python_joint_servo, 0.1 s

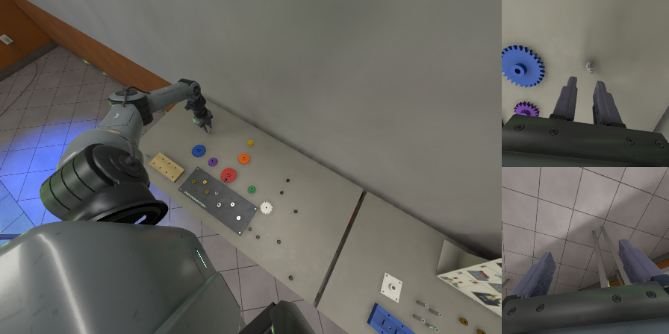R joints -37 91 -57 119 5 -28 88, 20 -440 95, 0 0 -100, 0 100 0, 94. L joints 14 64 -34 52 -61 -9 -14, 321 661 86, 0 -1 -100, 97 26 0, 27. Torso joints 621. Base. Head 54 69. Camera 193 45 928, 21 29 -93, 81 -59 0
right.servo_j([-0.646, 1.582, -1.003, 2.078, 0.090, -0.497, 1.534])
right.gripper.move(0.094)
left.servo_j([0.245, 1.124, -0.590, 0.912, -1.066, -0.150, -0.250])
left.gripper.move(0.027)
torso.move(0.621)
base.move(0.000, 0.000, 0.000)
head.move(0.944, 1.201)

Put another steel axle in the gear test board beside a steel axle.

right.servo_j([-0.646, 1.581, -1.003, 2.078, 0.088, -0.497, 1.534])
left.servo_j([0.336, 1.062, -0.635, 0.756, -1.055, -0.155, -0.348])
head.move(0.941, 1.201)
